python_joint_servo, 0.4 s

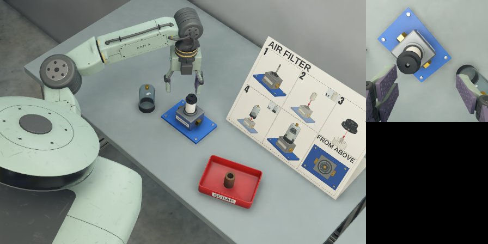R joints -35 109 78 87 -109 -102 100, 744 -110 1001, 0 0 -100, -39 92 0, 74. Torso joints 618. Base. Camera -441 -416 2341, 61 15 -78, 31 -95 6
arm.servo_j([-0.605, 1.900, 1.358, 1.524, -1.894, -1.786, 1.747])
arm.gripper.move(0.074)
torso.move(0.618)
base.move(0.000, 0.000, 0.000)

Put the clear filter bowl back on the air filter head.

arm.servo_j([-0.748, 1.961, 1.417, 1.543, -1.958, -1.725, 0.996])
